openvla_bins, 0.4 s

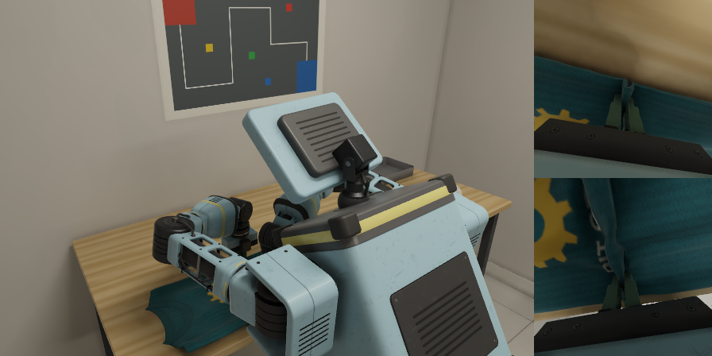R 25 353 1133, 1 92 39, 82 -23 53, 8. L -87 291 1284, 2 92 38, 82 -23 52, 7. Base. Camera 779, -2 -92 -39

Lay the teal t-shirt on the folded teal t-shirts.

128 119 123 127 130 128 10 127 117 126 128 128 128 11 128 128 128
